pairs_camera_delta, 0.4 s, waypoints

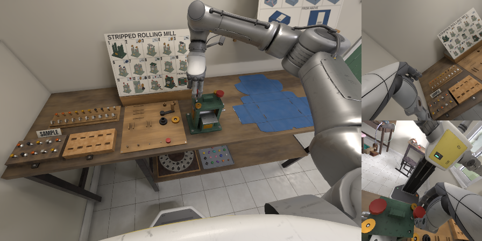R 69 -121 584, 1 62 78, -16 77 -61, 26, tips 15 29 134, 26 72 135, 6 71 135, -11 47 60. L -569 -77 255, 0 62 78, 16 77 -62, 104, tips 9 10 133, 25 -112 135, 6 -113 135, -11 -113 131. Base. Head -9 51. Camera 598, 0 -62 -78

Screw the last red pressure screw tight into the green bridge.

R: position x=-1 y=+9 z=+11 rotation rx=+0.0 ry=+0.1 rz=+0.0 grip=-14 thumb thumb_x=-2 thumb_y=+15 thumb_z=-4 index index_x=-1 index_y=-9 index_z=-3 middle middle_x=+0 middle_y=-7 middle_z=-3 ring ring_x=+0 ring_y=-1 ring_z=+0 | L: position x=+0 y=+0 z=+0 rotation rx=+0.0 ry=+0.0 rz=+0.0 | base forward=+0 left=+0 turn_left=+0.0 | head pan=+0.3 tilt=-0.2
